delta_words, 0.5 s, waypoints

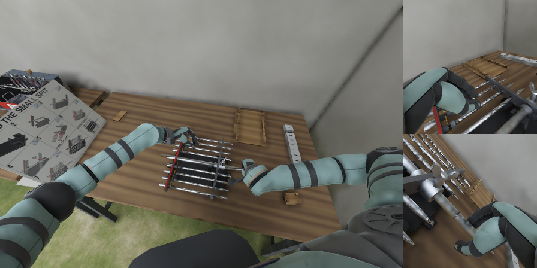R 181 609 322, 2 100 9, 18 -9 98, 30, tips 13 18 104, 18 60 105, 3 61 105. L -26 535 415, 60 78 -17, -40 11 -91, 3, tips 13 -31 105, 18 -47 105, 3 -47 105. Base. Camera 679, 1 75 66, 100 -1 0

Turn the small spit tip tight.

R left 3 down 10 near 16 close 10t500500500i500500500m500500500 L down 1 away 1 open 1t500500499i499499500m500500501 B500500500
